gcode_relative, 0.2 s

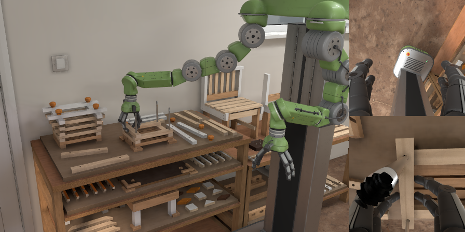R 582 -516 110, 6 -1 -100, -100 0 -6, 27, tips 19 -22 146, 18 21 146, -18 22 146, -18 -21 147. L 265 190 110, 0 0 -100, 34 -94 0, 126, tips 18 74 147, 18 -74 147, -18 -74 147, -18 74 147. Base. Camera 1238 1080 770, -47 -82 -33, -87 50 1

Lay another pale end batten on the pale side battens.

T1 G91 G1 X0.0 Y0.0 Z0.0 A0.0 B0.0 C0.0 S34.0
T1 M100 (thumb) 0.0 -2.8 0.0
T1 M100 (index) 0.0 3.2 0.0
T1 M100 (middle) 0.0 1.2 0.0
T1 M100 (ring) 0.0 -1.6 0.0
